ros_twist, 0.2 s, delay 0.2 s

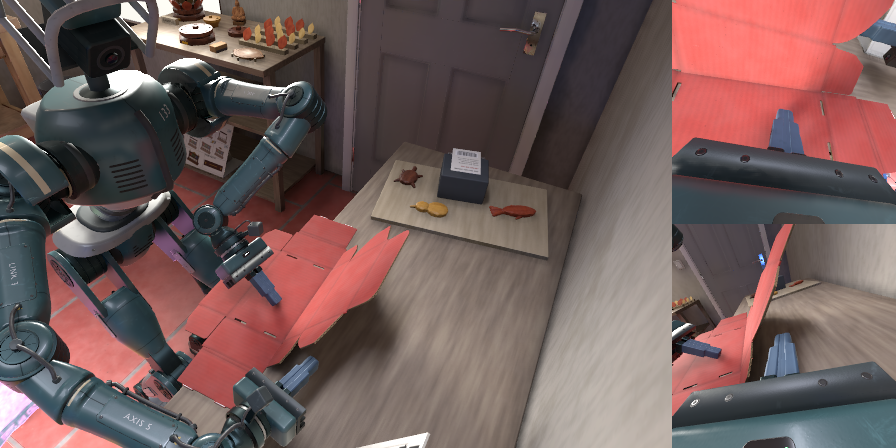R 612 -155 74, 14 98 -12, 99 -14 0, 0. L 444 -35 18, 80 -11 -59, -9 -99 7, 0. Base. Camera 843 -484 742, -37 65 -66, 86 51 2

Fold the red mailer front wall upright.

right_twist: {linear: {x: -0.195, y: -0.069, z: -0.019}, angular: {x: -0.02, y: 0.01, z: -0.03}}
right_gripper: {position: 0.000}
left_twist: {linear: {x: 0.008, y: 0.013, z: 0.042}, angular: {x: -0.04, y: 0.32, z: 0.00}}
left_gripper: {position: 0.000}
cmd_vel: {linear: {x: 0.000, y: 0.000}, angular: {z: 0.00}}
